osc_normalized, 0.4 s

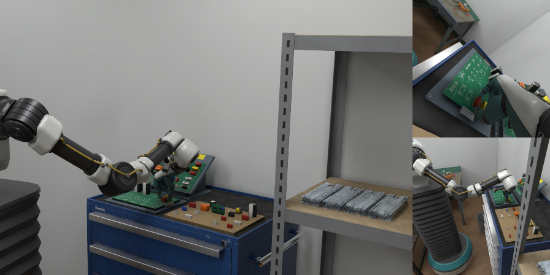R 552 -375 25, 18 1 -98, 27 96 5, 13, tips 15 28 124, 15 68 125, 6 45 64, -10 42 58, -21 41 52. Base. Camera -1174 -1110 590, 93 31 -18, 32 -95 3

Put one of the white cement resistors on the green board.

[0.000, -0.001, 0.077, 0.000, 0.000, 0.000, 0.69, -0.001, -0.011, 0.000, 0.000, -0.007, 0.000, 0.000, -0.004, 0.019, 0.002, -0.002, 0.012, -0.004, 0.003, 0.008, 0.000, 0.000, 0.000]
